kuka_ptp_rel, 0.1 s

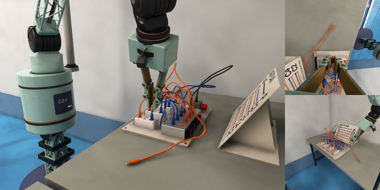R joints 18 46 91 20 62 -116, 778 -138 987, -17 38 -91, -98 4 20, 11. Torso joints 155. Base. Camera 1077 -735 1208, -48 83 -29, 87 50 0

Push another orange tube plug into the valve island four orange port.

PTP_REL {A1 0.03, A2 0.36, A3 0.11, A4 2.43, A5 -0.10, A6 -5.06}
GRIP(0.0)
